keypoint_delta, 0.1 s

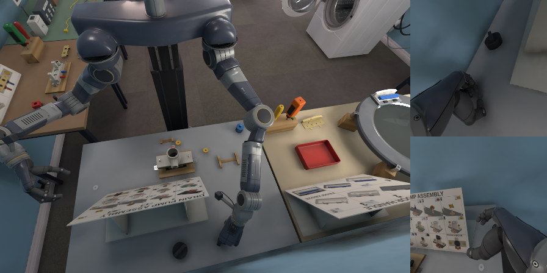R -486 663 182, 73 68 3, 3 0 -100, 68, tips 15 5 125, 24 88 125, 6 88 125, -10 40 66, -22 39 59. L 104 867 39, -1 100 0, 48 0 88, 8, tips 17 -30 107, 18 -62 108, 6 -44 68, -10 -40 60, -21 -39 54. Base. Camera 863, 3 86 50, 100 -3 0

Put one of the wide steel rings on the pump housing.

R500500500500500504500500495t500500500i500501500m500500500r500500500l500500499 L500499501496501493504501506t501496499i501505498m500500498r500500499l500499498 B500500500
